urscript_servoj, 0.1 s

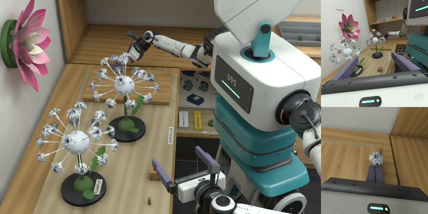R joints -23 45 63 57 -111 52 -43, 243 -854 821, 60 -40 -69, -56 -83 0, 1. L joints 50 72 -66 119 156 -45 90, 360 79 1064, -1 -98 -17, -100 1 0, 128. Torso joints 391. Base. Camera 781 881 1924, -33 -73 -60, -91 41 1
servoj([-0.4010, 0.7813, 1.0972, 0.9999, -1.9325, 0.9007, -0.7450]) # right
rq_move(253) # right
servoj([0.8788, 1.2615, -1.1545, 2.0780, 2.7201, -0.7857, 1.5762]) # left
rq_move(0) # left
set_torso([0.391])
set_base([0.000, 0.000, 0.0000])

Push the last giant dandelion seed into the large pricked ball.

servoj([-0.4161, 0.7832, 1.1056, 1.0234, -1.9368, 0.9106, -0.7227]) # right
rq_move(255) # right
servoj([0.8783, 1.2622, -1.1543, 2.0782, 2.7208, -0.7859, 1.5753]) # left
set_base([0.000, 0.000, 0.0001])
